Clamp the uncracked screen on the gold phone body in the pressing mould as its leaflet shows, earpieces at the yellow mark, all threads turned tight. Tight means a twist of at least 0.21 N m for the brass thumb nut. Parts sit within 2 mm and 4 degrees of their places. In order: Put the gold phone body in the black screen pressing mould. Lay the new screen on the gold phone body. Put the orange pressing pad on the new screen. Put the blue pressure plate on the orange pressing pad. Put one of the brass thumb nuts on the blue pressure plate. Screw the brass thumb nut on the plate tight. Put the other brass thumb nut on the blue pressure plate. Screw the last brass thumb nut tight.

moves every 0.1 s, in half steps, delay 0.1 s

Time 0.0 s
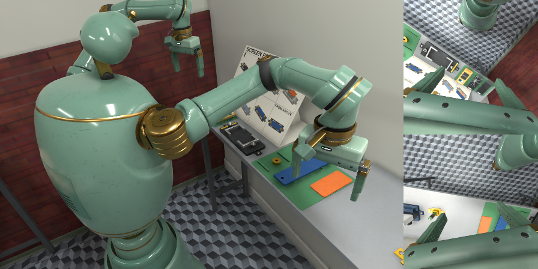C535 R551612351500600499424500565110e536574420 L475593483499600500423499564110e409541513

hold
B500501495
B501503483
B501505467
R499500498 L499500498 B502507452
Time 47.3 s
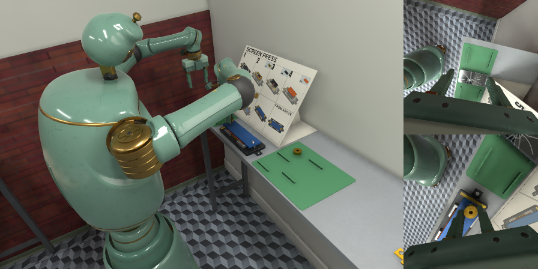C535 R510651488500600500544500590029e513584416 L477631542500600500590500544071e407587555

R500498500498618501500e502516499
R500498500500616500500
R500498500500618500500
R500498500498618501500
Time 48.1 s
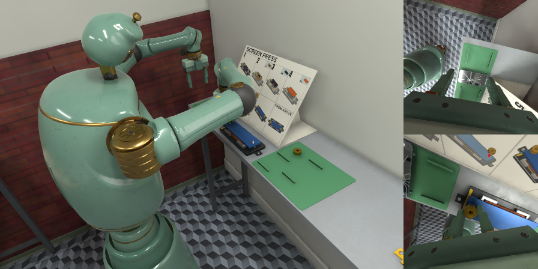C535 R510651487500600500582500443029e514589416 L477631542500600500590500544071e407587555

R501498502500618500500
R501496502500620500500
R500496500500620500500
R500496500500618500500
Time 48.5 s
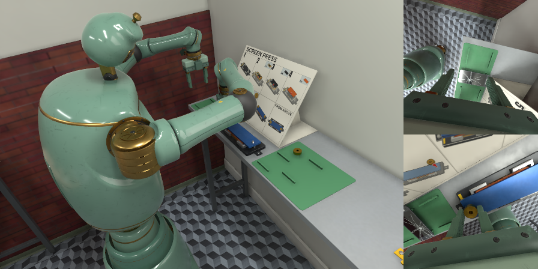C535 R510651487500600500511500401029e514594416 L477631542500600500590500544071e407587555

R500496500498618501500
R501496502498616501500e494524502
R501496502498618501500
R501496502500618500500
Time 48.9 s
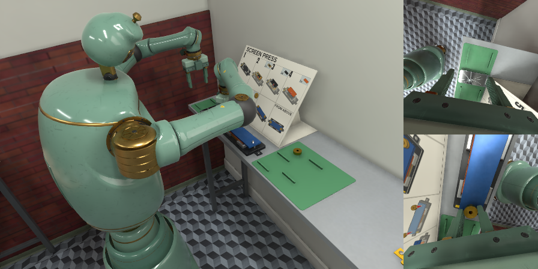C535 R510651487500600500432500427029e514598415 L477631542500600500590500544071e407587555

R501496502500618500500
R501496502500612500500
R501496502500584500500
R503496501500550500510
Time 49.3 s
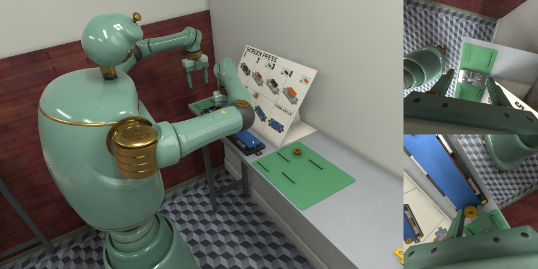C535 R510651487500600499400500500029e513603416 L477631542500600500590500544071e407587555

R503496501502524499509
hold
R497500499
R497500499500492500500
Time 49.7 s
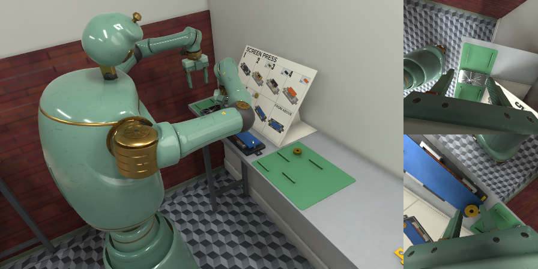C535 R511651488501600500401501516038e513604416 L477631542500600500590500544071e407587555

R497500499500454500500
R497500499500410500500
R499498498500390500500
R499500498500386500500
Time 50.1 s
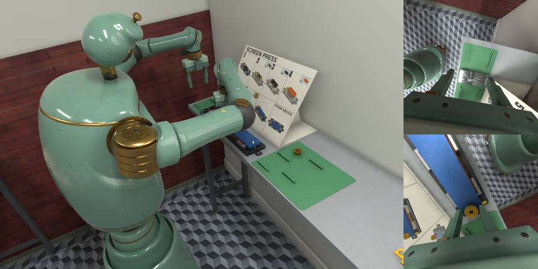C535 R510651487500600500403500474038e513602416 L477632542500600500590500544071e407587555

R500500500502386499500e504486498
R498500501502386499500
R497498499502386499500
R499498498500388500500
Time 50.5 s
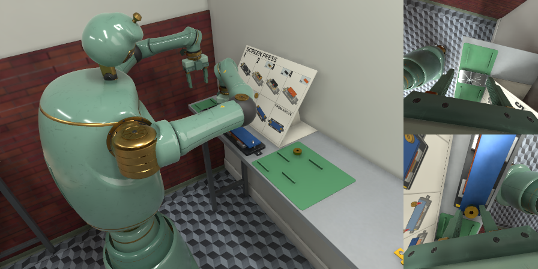C535 R511651488500600500454500411038e514598416 L477632542500600500590500544071e407587555

R499500498500386500500
R497500499502386499500
R497500499502386499500
R500498500502386499500
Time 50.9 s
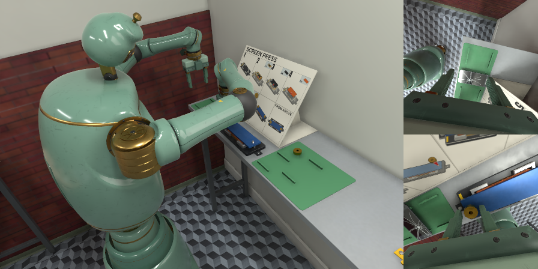C535 R510651487500600500535500406038e514593416 L477632542500600500590500544071e407587555

R500500500500386500500
R499500498500386500500
R499500498502384499500e500492500
R499498498503386501500
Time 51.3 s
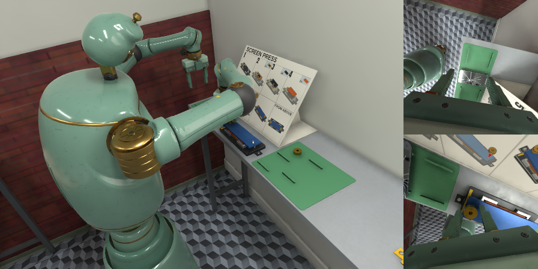C535 R510652487500600499592500462038e514589416 L477632542500600500590500544071e407587555

R500498500502384499500
R500500500502386499500
R498500501500386500500
R499500498500388500500
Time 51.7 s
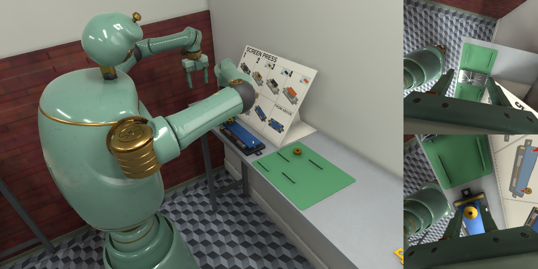C535 R511652487500600500590500543038e514587416 L477632542500600500590500544071e407587555

R499498498502386499500
R499500498502386499500
R500500500500386500500
R499500498500390500500
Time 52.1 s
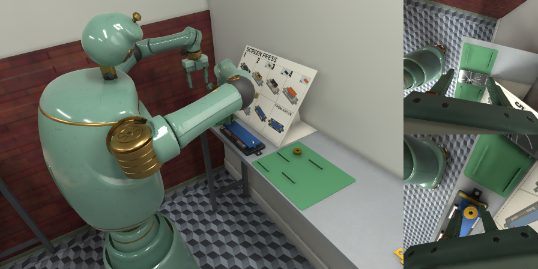C535 R511652487500600500530500595038e513584416 L477631542500600500590500544071e407587555

R499498498500416500500
R499498498500452500480
R498498501500478500500
hold
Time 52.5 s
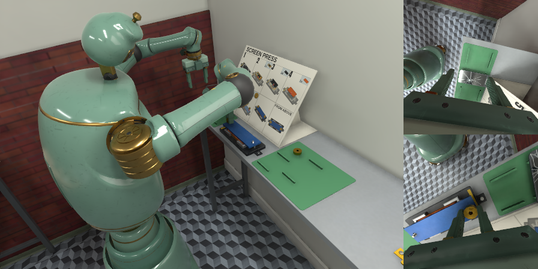C535 R511652488500600500478500598028e513583417 L477632542500600500590500544071e407587555

hold
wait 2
R499500498500546500500e504512498
R499500498500592500500
R499500498500612500500
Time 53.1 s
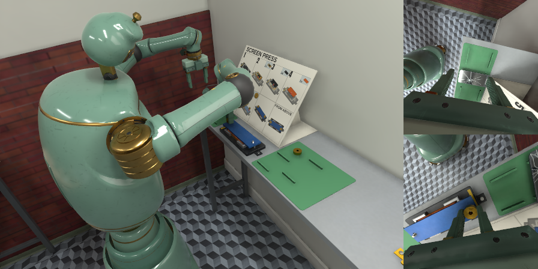C535 R511652488500600500488500599027e513583417 L477631542500600500590500544071e407587555

R499500498498614501500
R499498498498616501500
R500498500498616501500
R500498500498614501500
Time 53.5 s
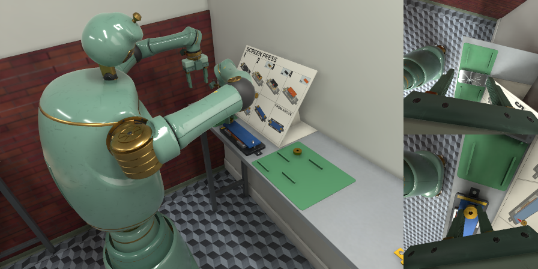C535 R511652487500600500565500576027e514585416 L477631542500600500590500544071e407587555

R500498500498614501500
R500498500500616500500e503520497
R500498500500614500500
R500498500501612502500
